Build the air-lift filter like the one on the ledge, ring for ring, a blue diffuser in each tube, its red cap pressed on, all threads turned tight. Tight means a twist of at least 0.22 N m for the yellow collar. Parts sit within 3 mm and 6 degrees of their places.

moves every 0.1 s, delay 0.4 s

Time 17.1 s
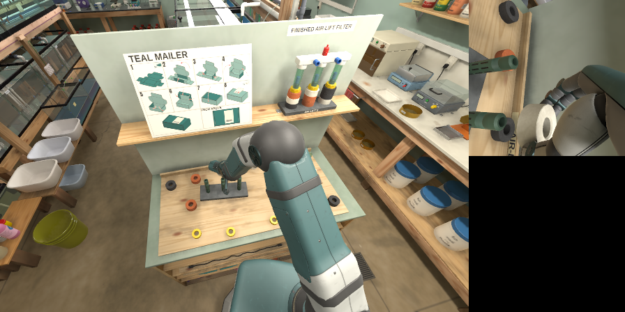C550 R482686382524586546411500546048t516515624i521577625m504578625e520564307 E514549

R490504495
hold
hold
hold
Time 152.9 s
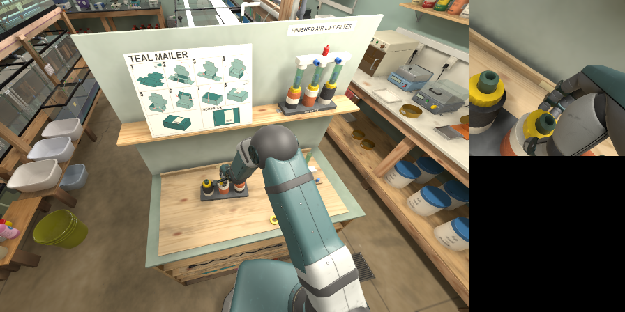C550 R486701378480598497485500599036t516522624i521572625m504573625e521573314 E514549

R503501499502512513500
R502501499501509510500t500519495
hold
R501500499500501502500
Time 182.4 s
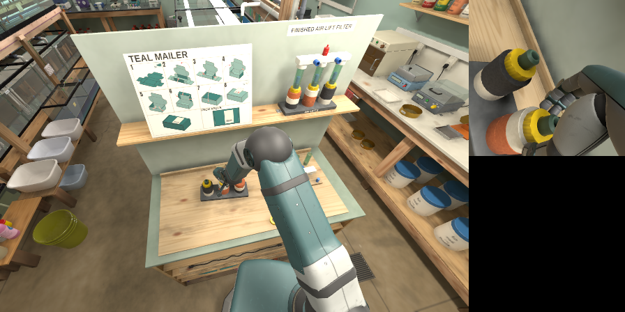C550 R486703378516598515432500574047t514516624i521577625m504577625e518573314 E514549

Rt500505500i500495500m500496500
hold
Ri500495500m500496500
R500500500t500499500i500495500m500496500
Ri500500499m500499500
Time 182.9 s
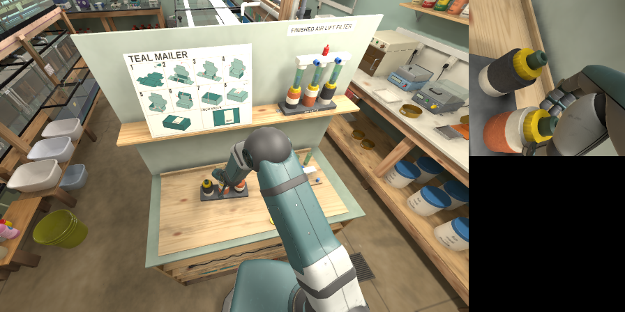C550 R486703377519596520427500569046t515516624i521577625m504577625e518573313 E514549

Rt501509499i500495499m500498500
Rt502519497i500490498m500497499
Rt502526494i499485497m500494498
Rt502523494m500493498
Rt502524494i499483496m500492498
R500500501498503502500t501516496i500487497m500494498
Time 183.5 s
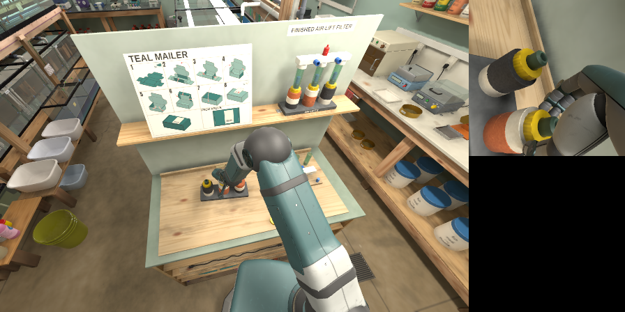C550 R486703377519596520427500569039t515519624i521573625m504573625e518573313 E514549

R501500502495509505500t501516497m500494499
R501500503492515509500
R502500503491519511500t502518496
R503500503491521513500t505521495i499487497m500494498
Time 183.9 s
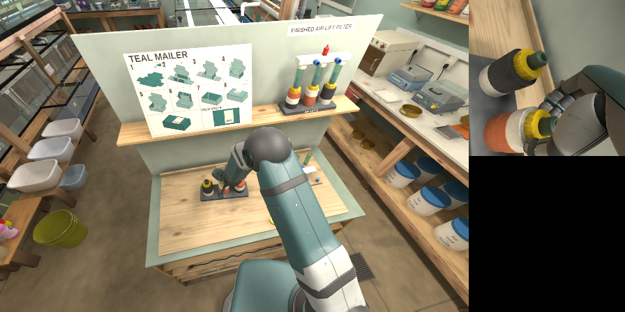C550 R485703377518597519428500570037t515521624i521573625m504572625e518573313 E514549

R504500503492523514500t507524494i499487497m500493498
R505500502493524515500t510525494m500492498
R506500502494524516500i498488497m500491498
R507500502495524516500t514524494
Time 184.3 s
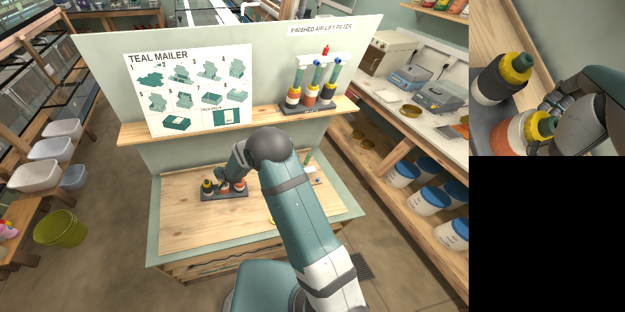C550 R485703377506600504448500585036t509520624i522570625m504572625e519573314 E514549

R507500501496523517500
R507501500498521516500t516524494
R507502500499519515500
R507502500499514512500t517524494m499490498
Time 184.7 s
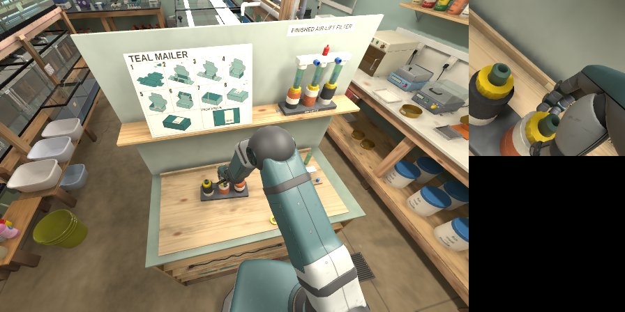C550 R485703378484599497479499598035t507521624i522569625m505574625e520574315 E514549

R506502501499508506500
Rt519524494i498486496
hold
hold
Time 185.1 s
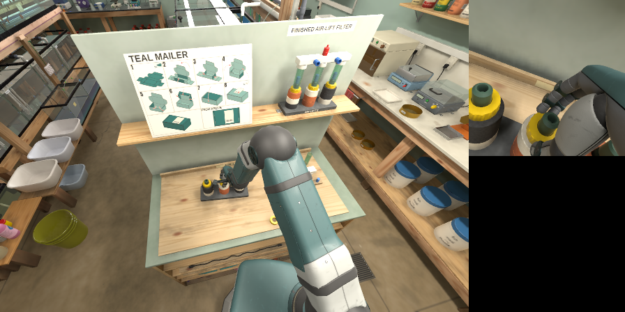C550 R485702378465594502501499600035t507522623i522570626m505575625e521574315 E514549

hold
R504502500t518525494i497486496
hold
hold
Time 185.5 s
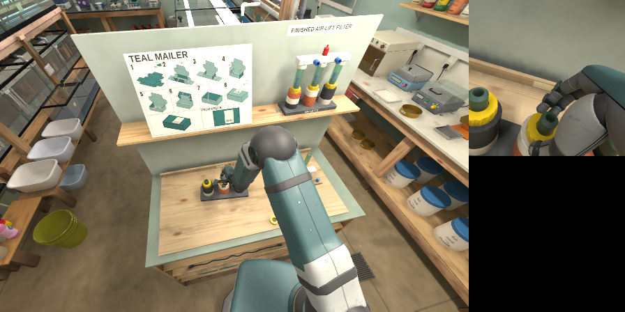C550 R485702378463593503504499600036t509521624i523570626m505574624e521574316 E514549

hold
hold
Rt512519496i498489497m499493500
Rt504506499i499496499m500498500
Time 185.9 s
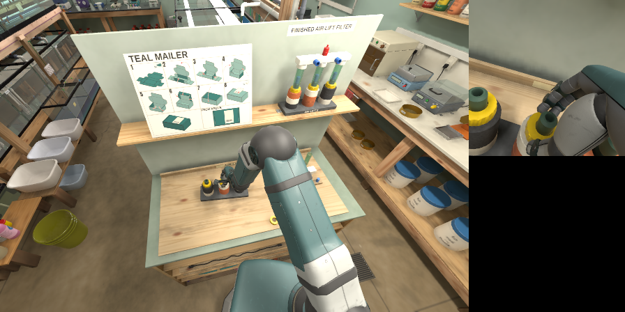C550 R485702378463593503504499600036t512521624i522570626m505574624e521574316 E514549

Rt499499500i500501500m500501500
Rt499497500i500503500m500504500
Rt500495500i500505500m500506501
Rt502491499i500512499m500512501
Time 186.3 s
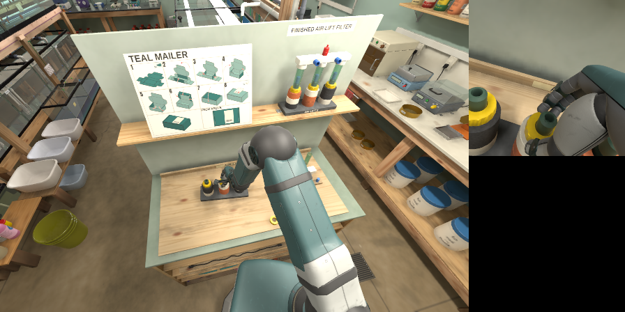C550 R486702378463593503504498600036t513521624i521570626m504573624e521574316 E514549

Rt502493500i499511499m500514502
Rt502496500i499506500m500506501
Rt501500500i499500500m500497500
Rt501501500i500498500
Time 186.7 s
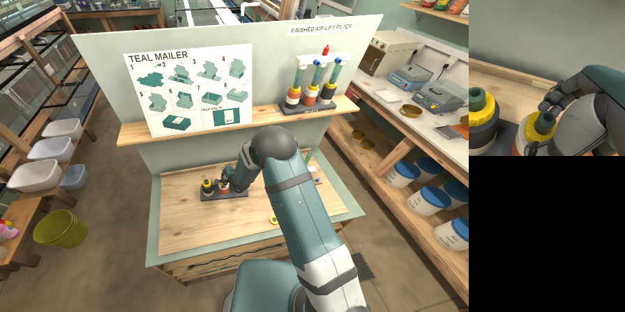C550 R486703378462593503505499600044t512517624i522575626m505576624e521574316 E514549

R500497500
R500486500
R502474498
R513468491500499498500
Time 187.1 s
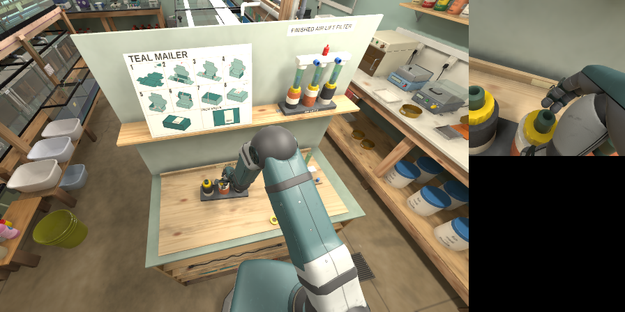C550 R486703378463593502506500600057t514511624i521582625m505584625e521575316 E514549

R526470483500498495500
R536483476501498493500
R542498472501498492500
R544509470500498492500
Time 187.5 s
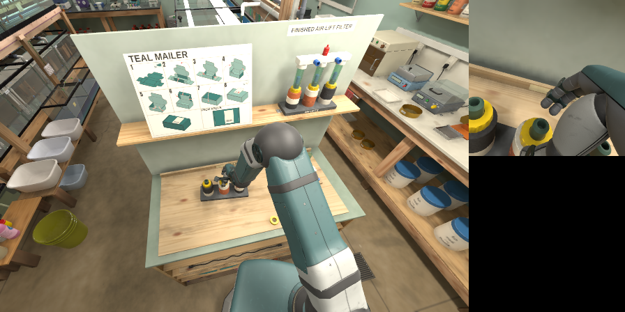C550 R487696377463593502506500600055t515512624i521581625m505582625e523570313 E514549

R545514471500498492500
R545516472500499492500
R545518471500499492500
R544520472499500492500
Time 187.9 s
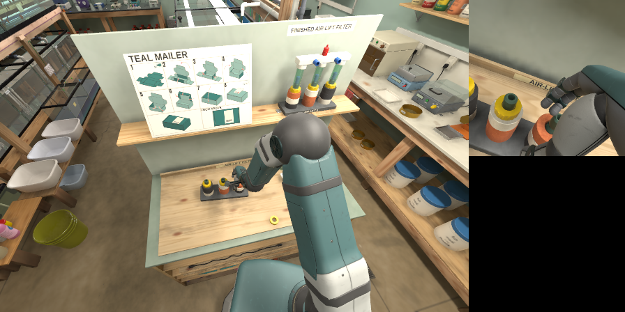C550 R503691367472596503502498600055t515512624i521581625m505582625e530560307 E514549

R544522472499500492500
R544523472499501492500
R543524472499502493500
R542524474498502493500
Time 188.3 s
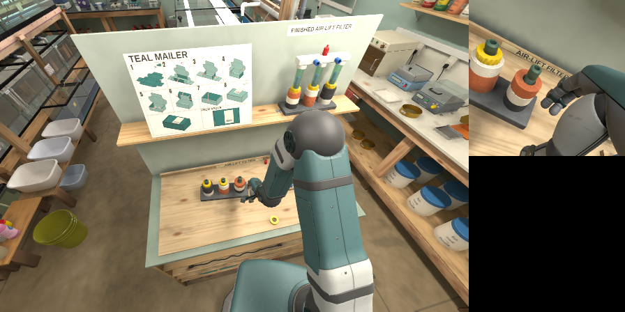C550 R521698355483598503501497600055t515512624i521581625m505582625e536560309 E514549

R539524476498502493500
R531522481499502495500
R522519487499502497500
R512511493
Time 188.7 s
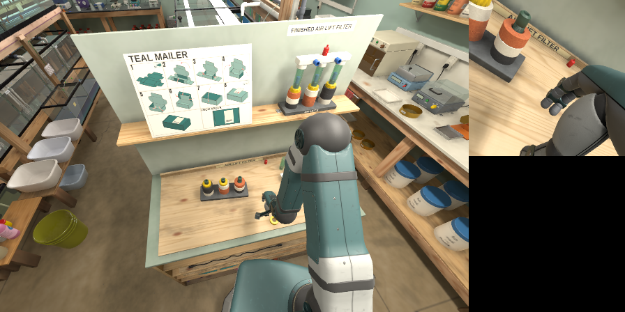C550 R539707344493600502502498600055t515512624i521581625m505582625e544566316 E514549

hold
R501500500500500500500
hold
hold
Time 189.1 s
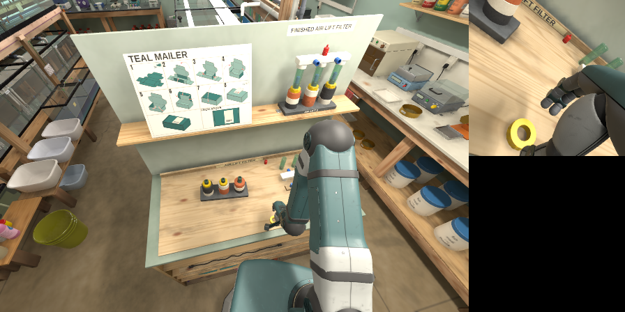C550 R550716336500600500505500600055t515512624i521581625m505582625e553576322 E514549

hold
R499508502
R498516504500499500500
R498522504
R498521504
R498518502501499500500
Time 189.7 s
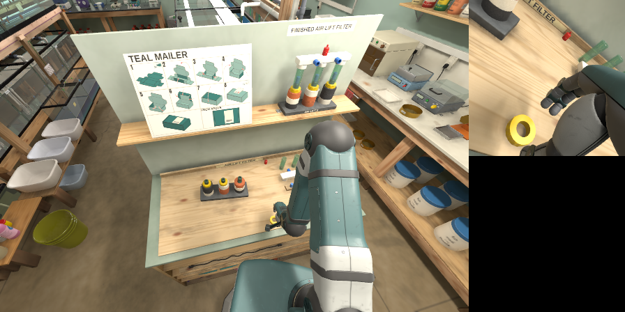C550 R551716336500600500505500600055t515512624i521581625m505582625e554577323 E514549

R499514500
R500508500
hold
hold
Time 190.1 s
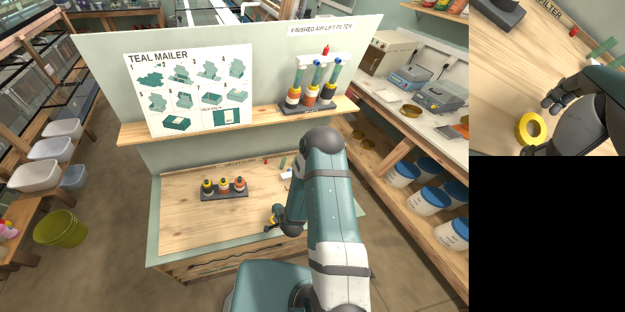C550 R550724338500600500504500600055t515512624i521581625m505582625e554585327 E514549

hold
Rt500512500i500488500m500489500
hold
Rt500511500m500490500
Rt501504499i500498499m500501500
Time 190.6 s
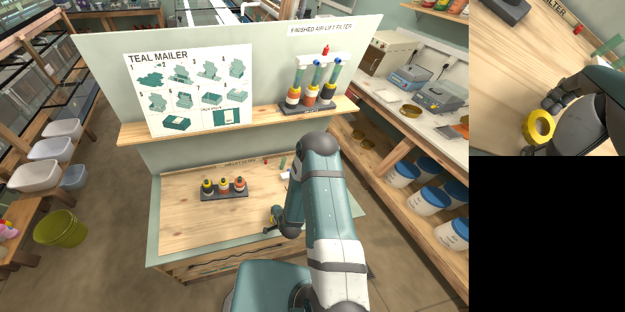C550 R550728338500600500504500600055t515512624i521581625m505582625e553589329 E514549

Rt501511497i500494498m500500499
Rt502519496i499490498m500497499
Rt501517496i499489498m500495499
Rt501518496i499486497m500493498
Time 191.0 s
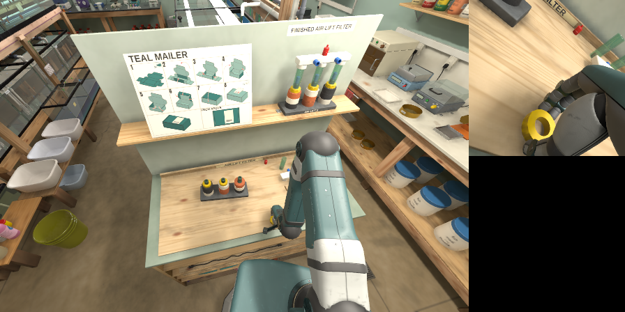C550 R550728338500600500504500600039t515519625i521573626m505572625e553589329 E514549

Rt501514497i500487497m500493498
Ri500488498
R498495502m500494499
R493486507500498500500m500495499
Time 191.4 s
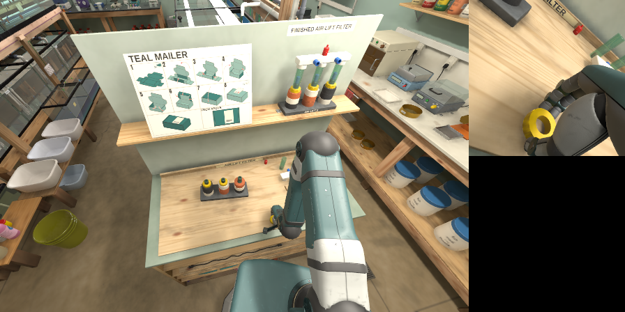C550 R550728338500600500504500600037t515522624i521574625m504574625e553589329 E514549

R486476514500495500500
R478470521499493500500
R473467526500492500500
R471466529500492500500
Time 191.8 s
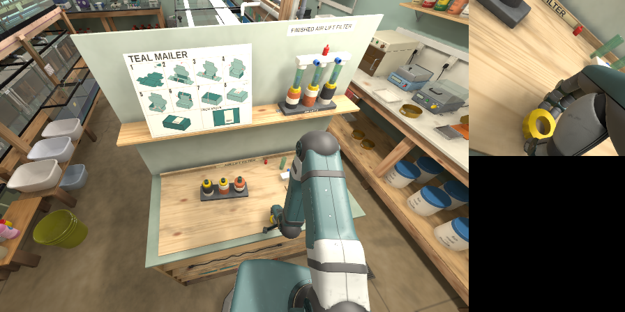C550 R549725339500600501503499600037t515521624i522573625m504573625e552586327 E514549

R470467530500493500500
R469468530500493500500
R468469530500493500500
R468470530500493500500
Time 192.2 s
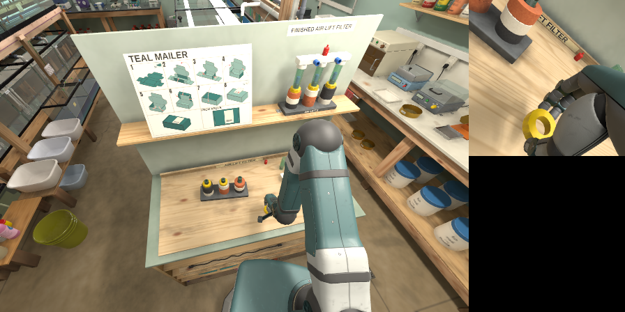C550 R539712349500600500492500600037t515521624i522573625m504573625e545572320 E514549

R467472531500494501500
R467473532500494501500
R467476532500494500500
R467482531500495500500
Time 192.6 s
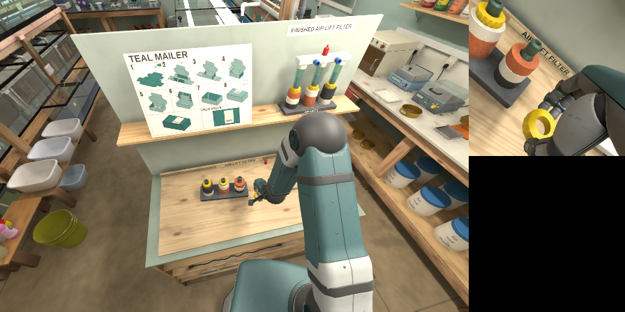C550 R528701360500600500483500599037t515521624i522573625m504573625e540564313 E514549

R471493527501496501500
R480506518
R490511509500498500500t501516497
R496507503500499500500
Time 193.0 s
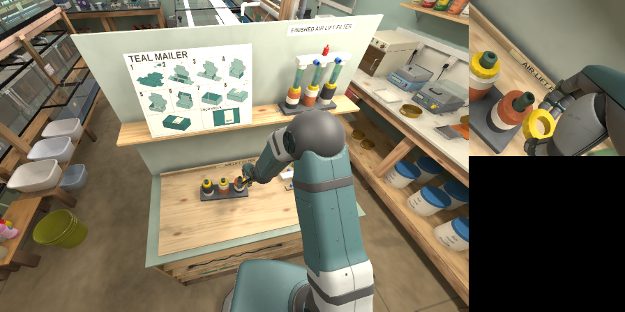C550 R514690373501600499475501597037t515521624i522573625m504573625e536559308 E514549

hold
hold
hold
R501504500
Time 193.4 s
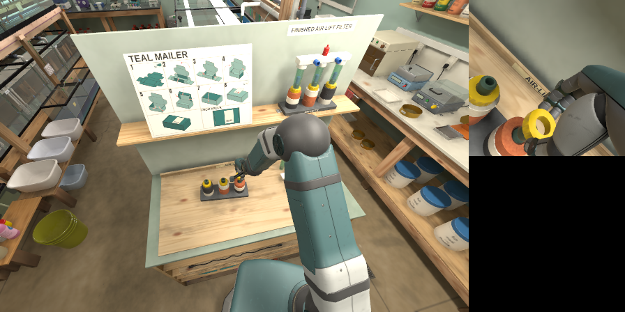C550 R507692380500600499471501596037t515521624i522573625m504573625e532563310 E514549

R501508500
R500511500
R500512500
R500512500
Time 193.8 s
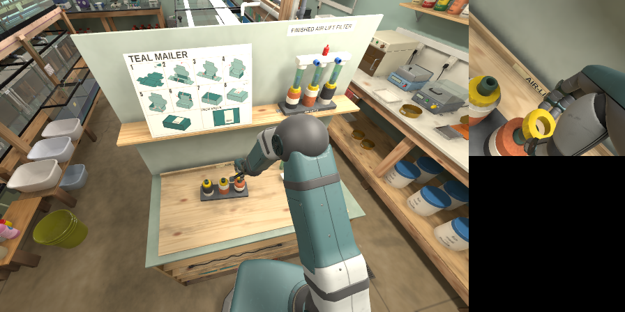C550 R507692380500600500471500596037t515521624i522573625m504573625e532564311 E514549

R501512500
R500511500
R500510500500501501500
R500506500500505503500
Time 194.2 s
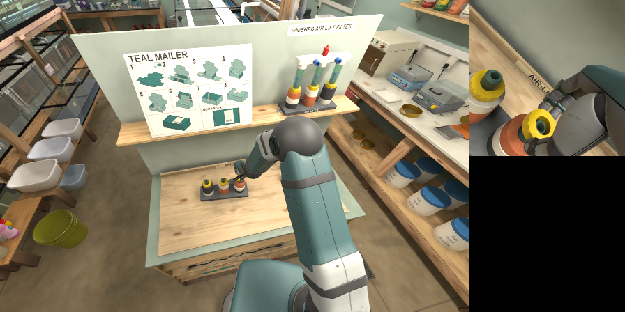C550 R507697380500600500471500596037t515521624i522573625m504573625e531566313 E514549

R501502500499509506500
R502500500498512509500t502517496i499488497m501494498
R502500500498514510500
R502500500499516512500t503518496i499487497
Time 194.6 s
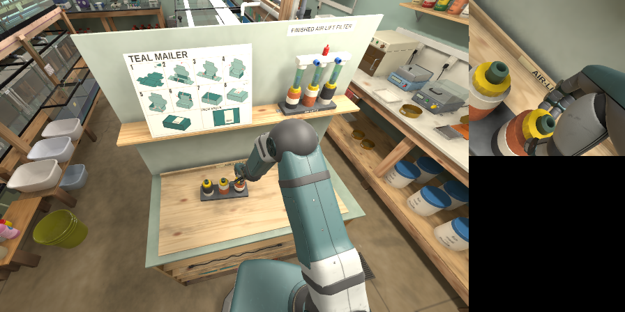C550 R507701380498600500474500597037t514521624i522572625m504573625e530570316 E514549

R503501500499517513500
R503501499500517513500
R503501499501517514500
R503501498502516514500
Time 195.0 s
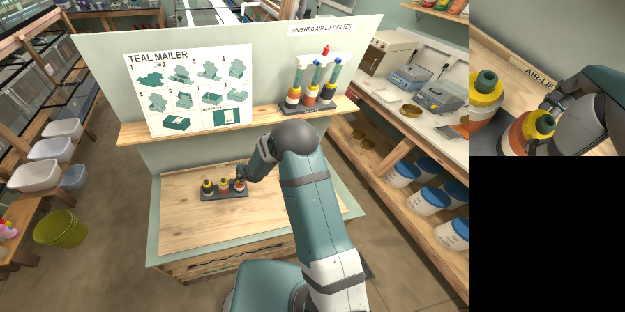C550 R507701380486599499490500600036t514521624i521572625m504573624e531570316 E514549

R502501498503515514500
R502501498503513513500
R502501498503511512500
R501500499502507507500
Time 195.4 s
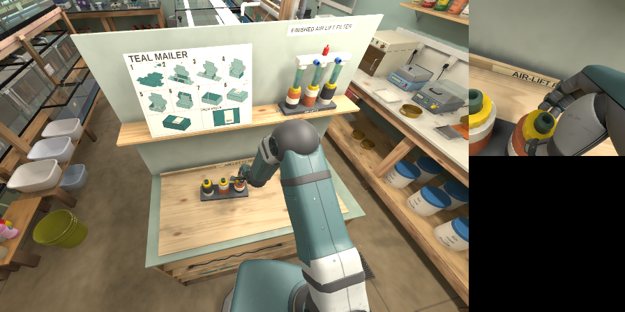C550 R507702380468594505515500599036t514521624i521572625m505572624e532571317 E514549

R500500499
hold
hold
Rt501510498i499493498m500498500
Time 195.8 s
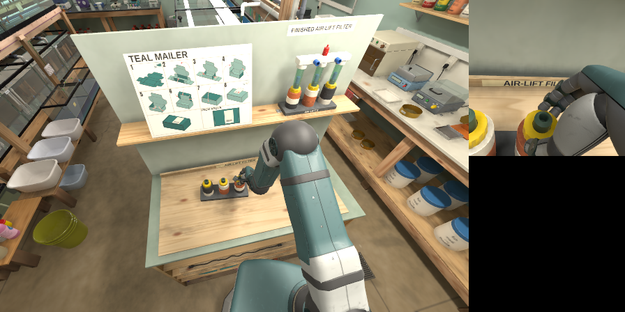C550 R508702380453587516533500595037t514521624i521572625m505572624e532573319 E514549

R498500499t499500500i500499500m500499500
R498500499500499500500t500498500i500502500m500502500
R498500499501498499500t500496500i500504500m500504500
R498501498501494495500t501489500i500511500m500511501
R497501497502490491500t501479500i500523499m500521502
R497501497503486487500t501482500i500518500m500522501
R498501496505483485500t500489500i500510500m500511500
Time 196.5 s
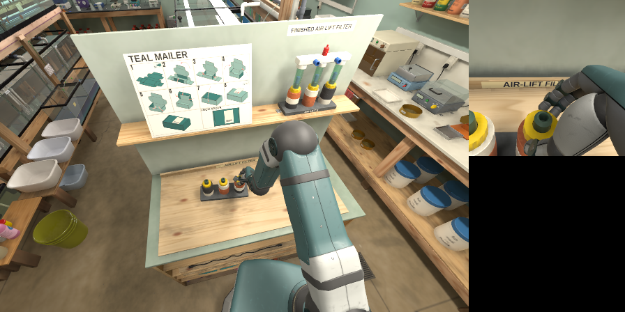C550 R507702380453587516532500595039t514519624i521574626m504573624e532573319 E514549

R498502496506481483500t500497500
R498503496508481482500i500499500m500498500
R499503496509482484500
R500503495509484485500
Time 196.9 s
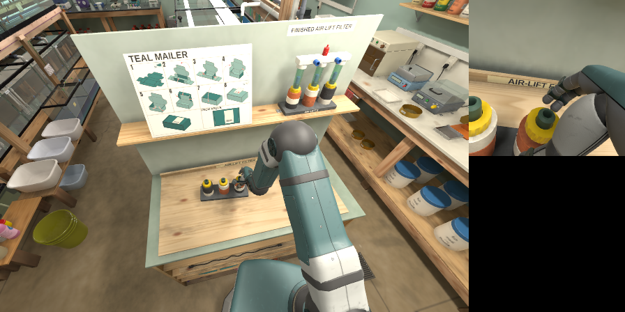C550 R507702379462592513520494598076t515502625i522594625m504592626e532573318 E514549

R500503496508487488500
R500503496507490491500
R501502494505494495500
R502502493
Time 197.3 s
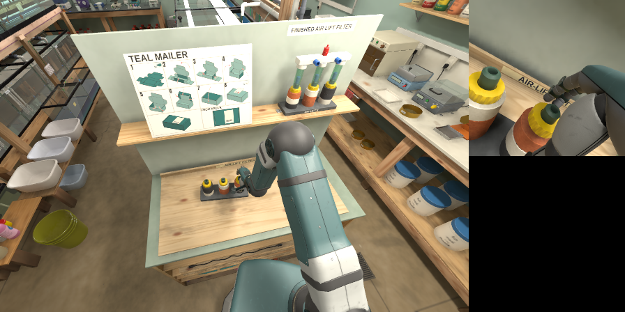C550 R507704377484597517487481597080t515499625i521595626m504595625e530574318 E514549

R504501496501500500500
R506501499500501500500
R507500500
R508500500500502500500i499498500
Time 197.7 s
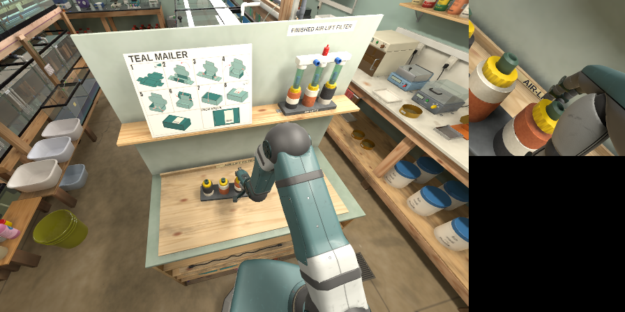C550 R508705376492597524473475593080t515499625i521595626m504595625e529575319 E514549

R509500500i498496500
R509500499500502500500
R509500497500502500500i498494501
R510500496500502500500
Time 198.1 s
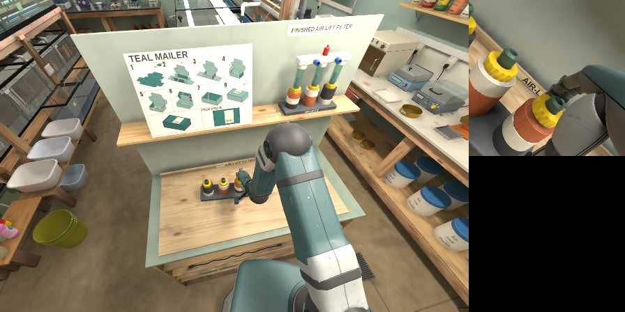C550 R510705375493597525473474593082t515499625i522597625m504595625e530575319 E514549

R509500494500502500500i499493501
R508500493i500492501
R507500492500501500500i500492501
R505500491500501500500i501492501
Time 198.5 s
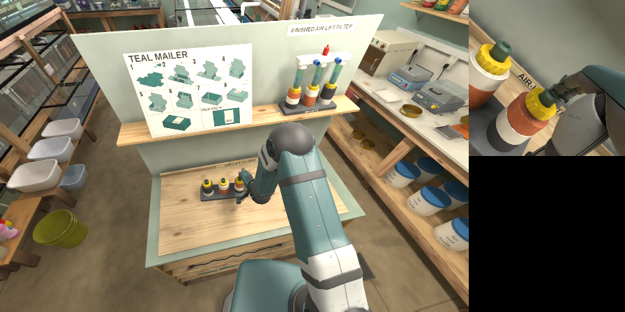C550 R513705375494597525475474593082t515499625i521598624m504595625e532575319 E514549

R504500490
R502500489i502494501
R501500489
R499500489i502498501
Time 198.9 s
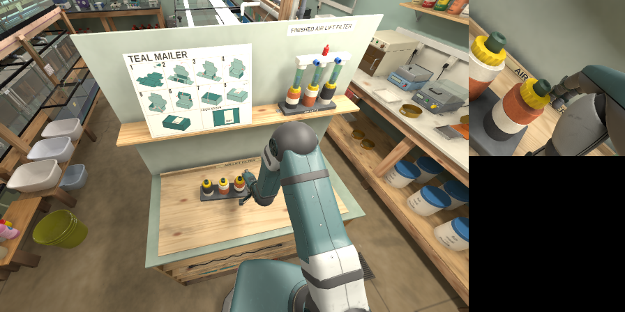C550 R516705373494596526477474594081t515499625i519596625m504595625e533575319 E514549

R498500490i502500501
R496499491500499500500i502502500
R495500491i502502500
R493500492500498500500i502503500
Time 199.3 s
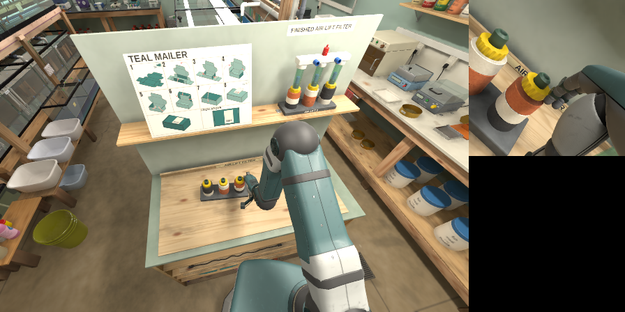C550 R518705369494596526477474594078t515499625i520590626m504595625e533574319 E514549

R492499493500498500500i502504500
R492499495500498500500i502504499
R492500496500498500500
R492501497500498500500i500503499
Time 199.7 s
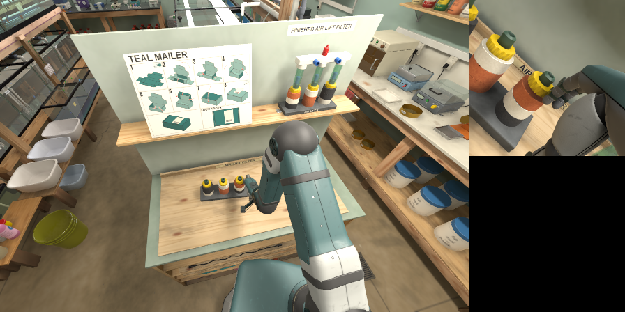C550 R517705365494597525476474594078t515499625i521591626m504595625e532574319 E514549

R492500498500498500500i500503499
R492500498500498500500i499503499
R492500498500498500500
R491500498500498500500
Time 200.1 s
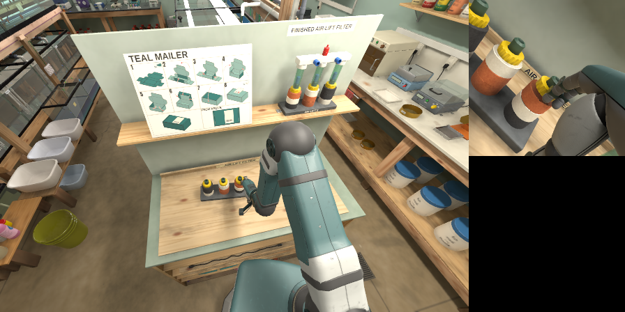C550 R514705363493597525474474593080t515499625i523593626m504595625e530574318 E514549

R490501499500498500500i499499501m501503500
R489501500500498500500
R489501501499498500500m502505500
R489501503499498499500i500499500m502506500
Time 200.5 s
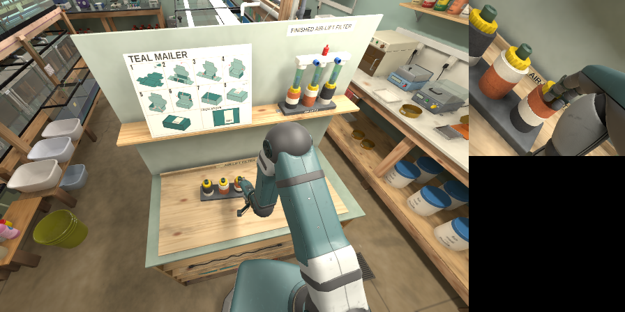C550 R511705362492596525472474592080t515499625i522596625m503592625e529574318 E514549

R490501505499498499500m501507500
R491501507500498500500m500507500
R492500508m499508500
R493500509m499508500
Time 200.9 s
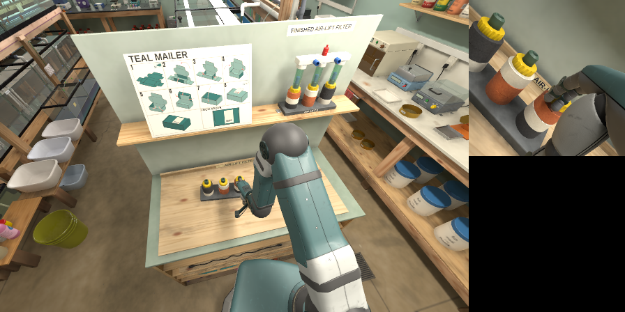C550 R508705362491596525469474591078t515499625i521595626m504591625e527574318 E514549

R495500510m498507500
R497500511
R498500510
R499500510
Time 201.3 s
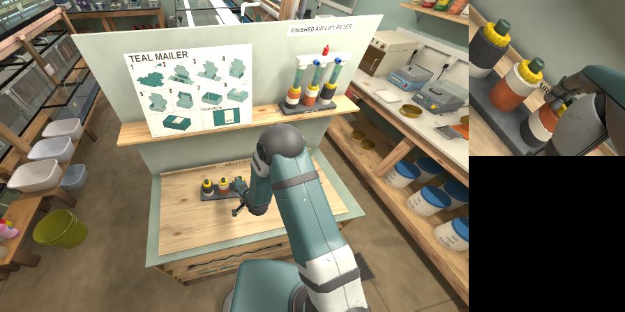C550 R505705363491596525467474591079t515499625i521594625m506593625e526574317 E514549

R501500510m498501500
R503500510500501500500
R504500509500501500500m499498500
R505500507500502500500
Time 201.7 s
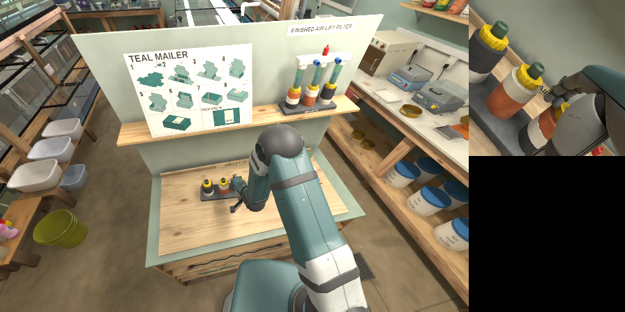C550 R503705368491596525467474591082t515499625i521594625m505598625e525575317 E514549

R506500506m499497500
R507500506500502500500m499496500
R507500505
R507500504500502500500m500496499
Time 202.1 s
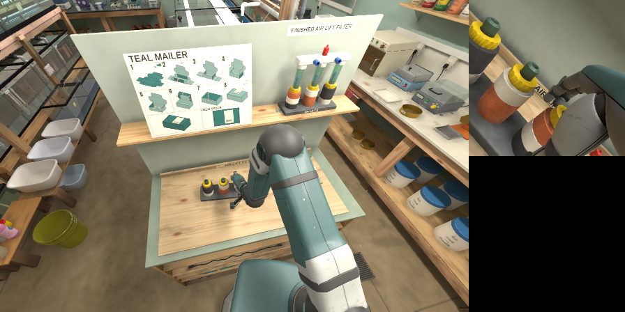C550 R503705371491597525468474591082t515499625i521594625m504599625e526575318 E514549

R508500502m500496499
R509500501500502500500m500495500
R509500501500502500500
R508500501
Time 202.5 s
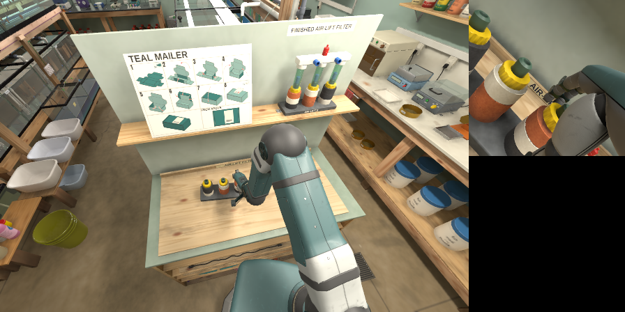C550 R505705373492597525470474592081t515499625i521594625m504597625e527575319 E514549

R508500501500502500500m500495500
R509500501m500495500
R509500501500502500500i499497501
R509500500500502500500
